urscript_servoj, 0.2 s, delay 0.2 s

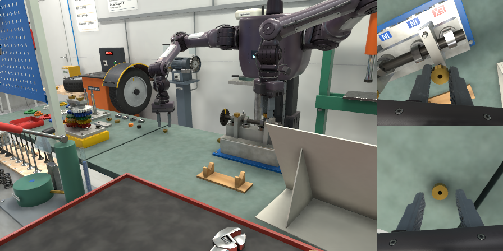R joints 100 94 -125 109 -66 -9 -107, 323 -458 903, 1 0 -100, 50 -86 0, 42. L joints 119 35 -116 124 -70 15 147, 386 118 1062, 0 0 -100, 48 88 1, 23. Torso joints 816. Base. Camera 1321 496 1360, -74 -59 -32, -61 79 -5
servoj([1.7432, 1.6465, -2.1836, 1.9030, -1.1455, -0.1506, -1.8712]) # right
rq_move(158) # right
servoj([2.0764, 0.6081, -2.0226, 2.1566, -1.2236, 0.2532, 2.5675]) # left
rq_move(202) # left
set_torso([0.816])
set_base([0.000, 0.000, 0.0000])

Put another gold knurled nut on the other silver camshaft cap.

servoj([1.7212, 1.6342, -2.1995, 1.8924, -1.1058, -0.1540, -1.8743]) # right
servoj([2.0694, 0.6086, -2.0260, 2.1586, -1.2200, 0.2439, 2.5684]) # left
rq_move(255) # left
set_base([0.000, 0.000, -0.0001])
